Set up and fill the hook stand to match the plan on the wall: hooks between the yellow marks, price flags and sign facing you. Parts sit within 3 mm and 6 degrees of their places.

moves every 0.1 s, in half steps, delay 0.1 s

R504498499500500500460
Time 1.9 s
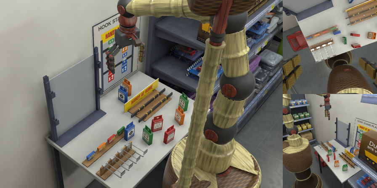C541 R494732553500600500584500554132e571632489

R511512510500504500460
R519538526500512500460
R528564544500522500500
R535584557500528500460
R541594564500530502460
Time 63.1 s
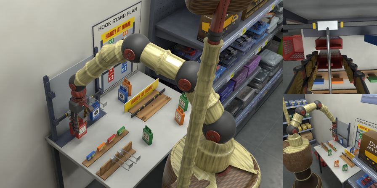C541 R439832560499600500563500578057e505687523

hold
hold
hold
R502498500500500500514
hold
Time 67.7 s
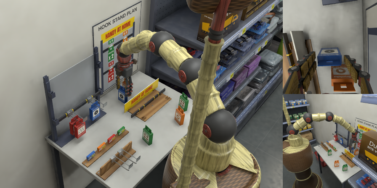C541 R490844643500600499427501569070e532712569

hold
R502494500
R502494500500500502485
hold
hold
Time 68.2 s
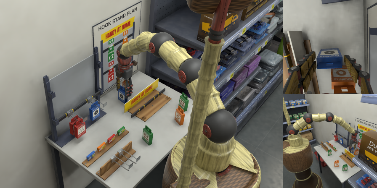C541 R490845643499600500428500569070e532713569

R501498498
hold
hold
hold
hold
R501476498
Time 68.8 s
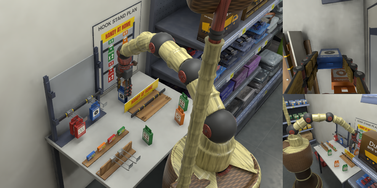C541 R490845643500600499427500569057e532713569

R503452497
R507424496500504500500
R515412488500512500500
R527404470500530500500
R536408447500546500500
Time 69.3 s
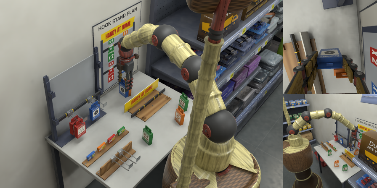C541 R492830641499600500432499574057e534702566

R519432421500554500500
R494462398498554499500
R475486387498552499500
R466494385498552499500
R466496383498550499500
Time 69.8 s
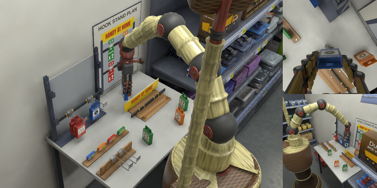C541 R492817617499600501475499597057e537680551

R468494384498550500500
R470494382498550500500
R469498386498550500500
R462512400498554500500
R459528420498556500500
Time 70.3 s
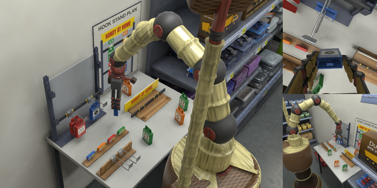C541 R483817586500600501523499597057e532670535

R457548455496554501500
R460558488499548502500
R469550506499534502500
R482534509499520502500
R493512506500510502500
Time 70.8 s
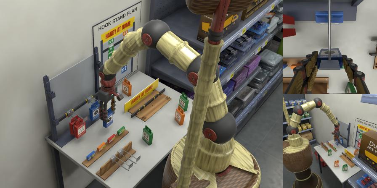C541 R472831579500600500561500580057e522678533

R500500502
hold
hold
hold
hold
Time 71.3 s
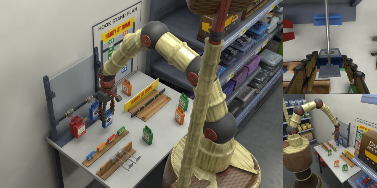C541 R472832579500600500563500578057e521680534

hold
hold
hold
R492494508
R482494517
R476494521500500502500
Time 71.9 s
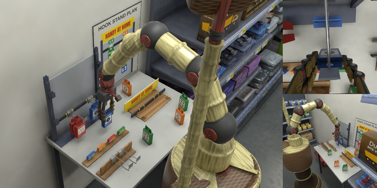C541 R470831581500600500563500578057e521681535

R478496518
R480498518
R480500520
R480498520
R483498515
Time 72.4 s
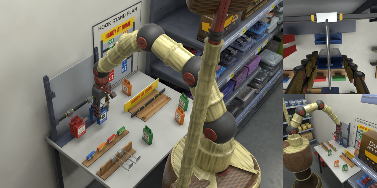C541 R464832586499600500563500578057e518685537

R486500510
R493504506
hold
hold
hold
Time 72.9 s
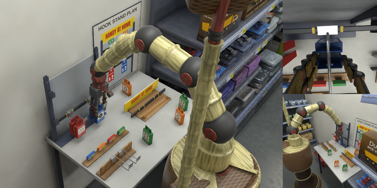C541 R461833588499600501563500578057e516688539

hold
hold
hold
R503496497
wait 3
R502498500500500500514
hold
hold
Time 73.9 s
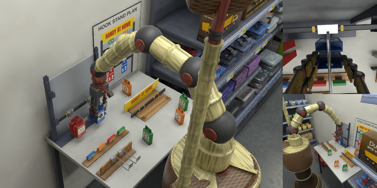C541 R461833588499600501563500578057e516688538

hold
hold
hold
hold
hold
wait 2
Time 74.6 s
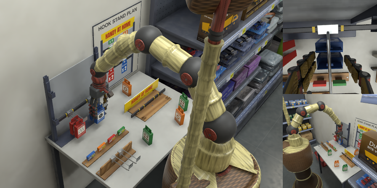C541 R461833588499600501563500578071e516688538

R525486483
R546478463
R563468449500498500500
R571468440500492500460
R562476445500474500460
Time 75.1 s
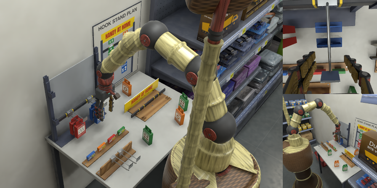C541 R471829580499600501562500579071e521680535

R545488451500456498460
R531494459500446498500
R524496465500442498500
R520500466502442500462
R519502468502444500500
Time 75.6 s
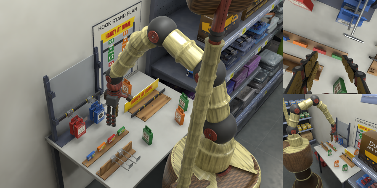C541 R481827568499600501521499598055e527671528

R515506471500444500500
R509510477500444500500
R502518483500444500500
R496524485500442500500
R493528487500442500500
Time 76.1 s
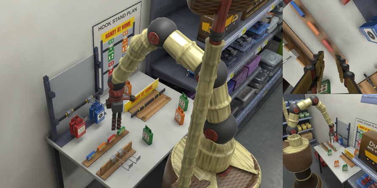C541 R483831562498600501468498595029e527671525

R490530492502444500500
R488530495502448500500
R490528494500454500500
R493520496500464500500
R495512497500476502500
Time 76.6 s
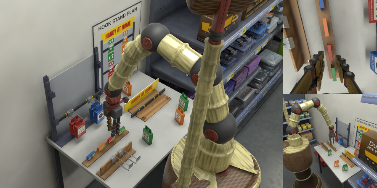C541 R479839560499600501428499569029e521678527

R497504497500488502500
R501498498
hold
hold
R502520500500500500494
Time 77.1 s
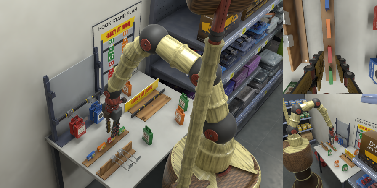C541 R479841559498600501422498563029e520679527

R502542500
R504546499
R502534500
R502516500
hold
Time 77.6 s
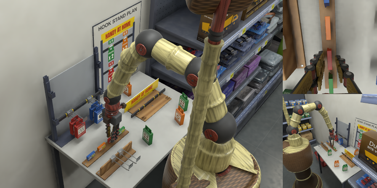C541 R478851559499600501422499563024e517686530

hold
R504496499500498500486
R502498500
R502498500
hold
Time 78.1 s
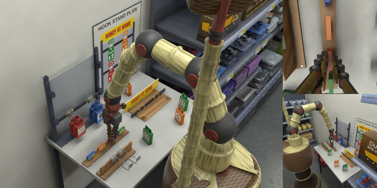C541 R478851559499600501422498562011e516687530

hold
hold
R502478500
R502456500
R502444500
R501440498
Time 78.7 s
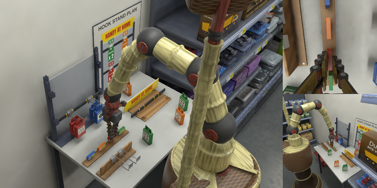C541 R478845559499600501422498562010e518684529

R488426495
R473410492502500501500
R459402486
R449402480500500502500
R445402479501500504500
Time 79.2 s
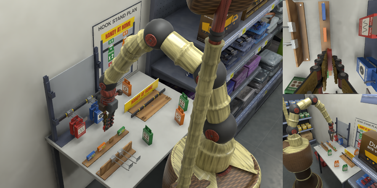C541 R471823557497600502422496562010e524670521

R444402481
R444404481503500503500
R441412480
R438442477501500504500
R438476477501500504500
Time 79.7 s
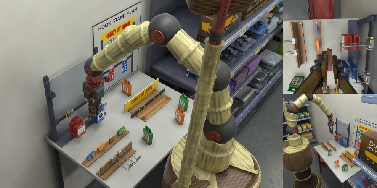C541 R455799551494600505422493562010e527659511

R450504482
R468512488
R488508493
hold
hold
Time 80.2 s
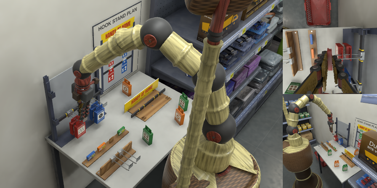C541 R445801548494600505422492562010e521662509

hold
R509502512500500502500
R515508525
R517510527499500502500
R514508521
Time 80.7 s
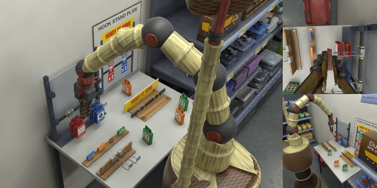C541 R447802551493600505422491562010e522662510

R509510512
R503512505
R499514502
R499514502
R500514500
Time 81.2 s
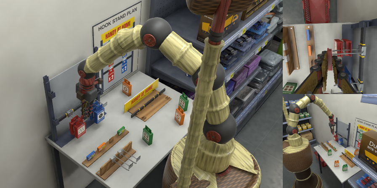C541 R447806554492600505422491562010e521665513

R502516500
R502518500
R502516501
R502508501
hold
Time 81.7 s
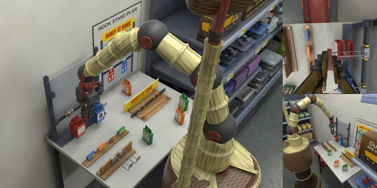C541 R447811554492600505422491562010e518668514

hold
R502498500500500500514
hold
hold
hold
hold
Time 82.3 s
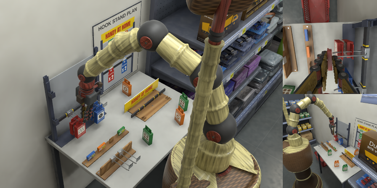C541 R447811554492600505422491562014e518668514

hold
hold
hold
R504496499
hold
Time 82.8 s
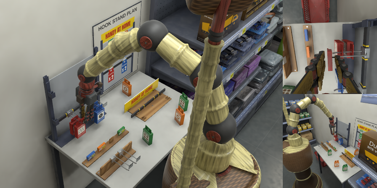C541 R447811554492600505422491562025e518668514

hold
R507466496
R515442488500500500505
R540448465500500498500
R564486442497500497500
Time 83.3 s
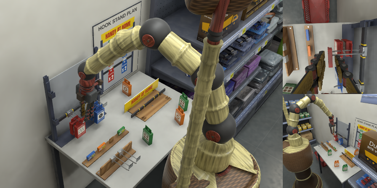C541 R448806554492600505422491562025e522664512

R546540439497500497500
R517586446497500497500
R496610453497502495500
R493612456
R496598460498500499500
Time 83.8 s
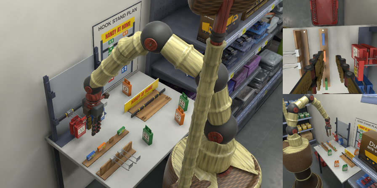C541 R456819539496600503422495563030e518667509

R501580463498500499500
R501556473
R501540481500500500500
R500518492
hold
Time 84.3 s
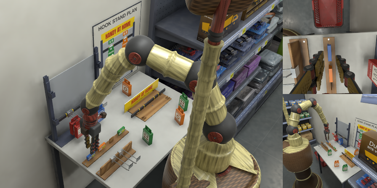C541 R455840531498600502423497563030e508681509

hold
hold
hold
hold
hold
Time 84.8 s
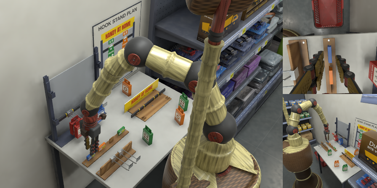C541 R455841530498600502423497563030e507681509

hold
hold
R502520500500498500493
R502542500
R502546500
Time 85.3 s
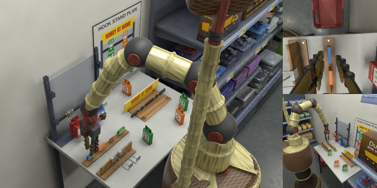C541 R455842530498600502422497563030e507683509

R500534500500500500500
R504518499
hold
hold
R504496499500500500486
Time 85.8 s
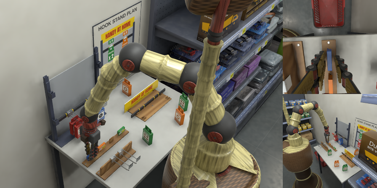C541 R455851531498600501422498562023e503689510

hold
hold
hold
hold
hold
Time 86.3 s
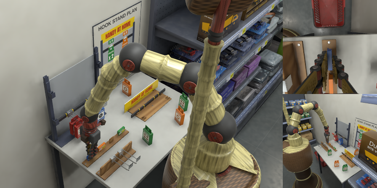C541 R455851530499600501422498562010e503689510

hold
hold
R504476499
R504454499
R502438500
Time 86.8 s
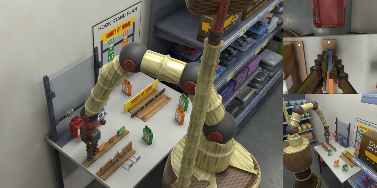C541 R455849530499600501422498562010e504688510

R504434501
R513422519
R527410542500500502500
R540406560501500504500
R546410567
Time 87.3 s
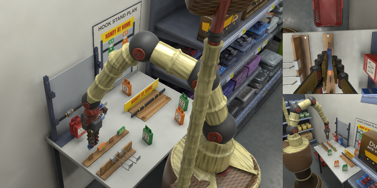C541 R458830535497600502422497562010e514674509

R547412570502500501500
R542412574504500501500
R534420582504500501500
R523434591502500501500
R507452593502500501500
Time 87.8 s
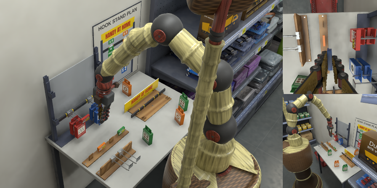C541 R469808555494600504422493562010e531659513

R497470585502500501500
R492484566502500501500
R494492543
R497494519
R501494504
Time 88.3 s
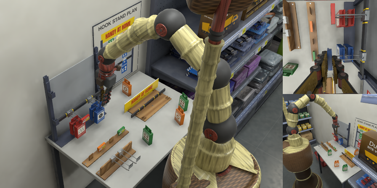C541 R468801575493600504422492562010e532660521

hold
R504496499502500501500
hold
hold
hold
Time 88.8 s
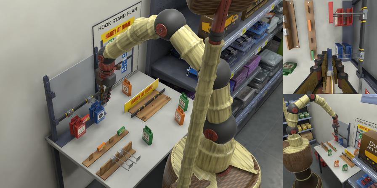C541 R468800575492600506422490562010e533660521

hold
hold
R509502512
R514508523498500499500
R515510527
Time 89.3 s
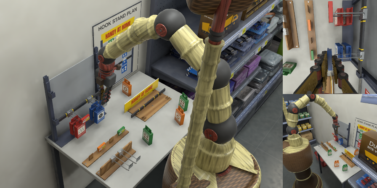C541 R468801576492600506422490562010e533660522

R512510522
R507512511
R503512505500502500500
R499512502
R499514502500500500500
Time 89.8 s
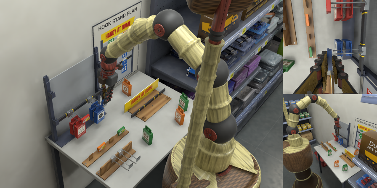C541 R470805581493600504422492562010e531664526

R500516502
R502516501
R500516502
R500516500
R500510500
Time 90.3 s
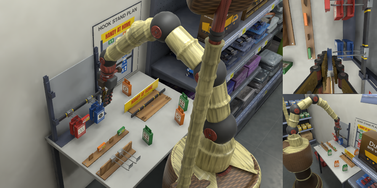C541 R469810582494600504422492562010e529667528

hold
hold
hold
R502498500
hold
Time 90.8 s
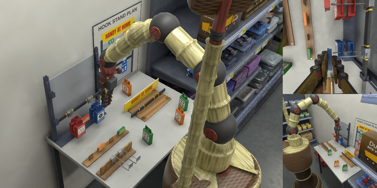C541 R469811582494600504422493562010e528668528

hold
hold
R502498500500500500514
hold
hold
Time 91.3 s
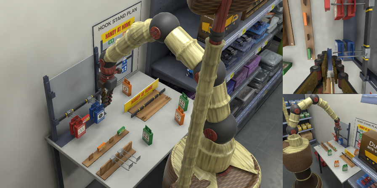C541 R469811582494600504422493562010e528668528

hold
hold
hold
hold
hold
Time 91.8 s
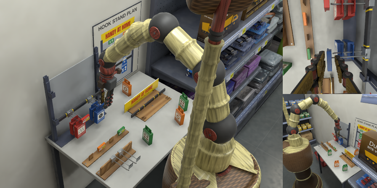C541 R469812582494600504422493562025e528668528

hold
hold
R508466500
R519442501
R555452515
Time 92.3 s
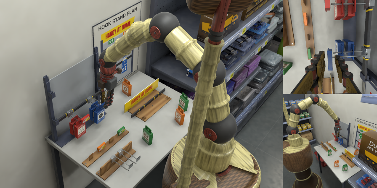C541 R469810582494600504422493562025e530666528

R594484529498500499500
R609514546
R604532558498500499500
R590550568499500496500
R575560576499500496500
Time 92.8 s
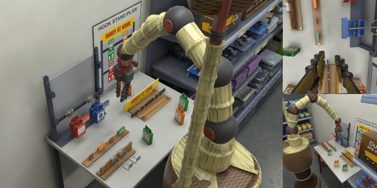C541 R491807591494600503422494563025e541662532

R568568580499500496500
R567568582501500496500
R567568582501500496500
R564568581
R564568581501500498500
